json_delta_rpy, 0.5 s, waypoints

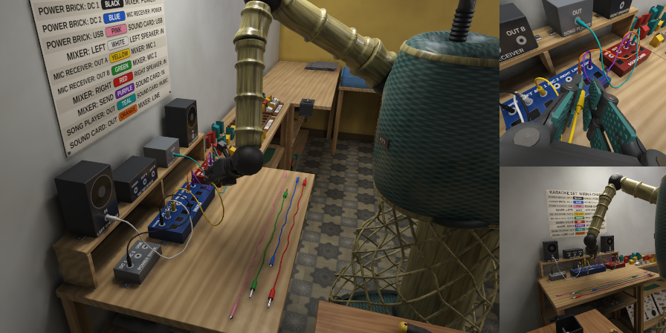R 691 -147 174, 40 -71 -58, -92 -32 -24, 13. Base. Camera 741 909 762, -14 -87 -46, -99 15 2

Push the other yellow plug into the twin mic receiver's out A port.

{"arm": {"position": {"x": 78.3, "y": 36.5, "z": 9.2}, "rotation": {"roll": -15.1, "pitch": 5.0, "yaw": 36.6}, "grip": 0.00}, "base": {"forward": 0.1, "left": 0.0, "turn_left": 0.0}}
